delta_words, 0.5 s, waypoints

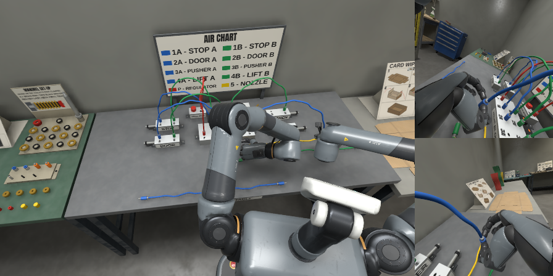R 479 743 624, -9 67 74, 99 -4 16, 1, tips 16 34 107, 25 57 109, 6 45 63, -14 43 56. L 109 741 588, -44 43 79, 87 -2 49, 1, tips 17 -33 107, 25 -57 109, 6 -46 63, -14 -43 57. Base. Camera 854, -2 77 64, 100 3 0

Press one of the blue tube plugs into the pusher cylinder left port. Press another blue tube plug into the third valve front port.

R up 1 near 1 tipaway 0 close 1t503510496i499489492m500500500r500500500 L up 1 near 1 tipaway 0 close 1t503491497i499511492m500500499r500501500 B545500492
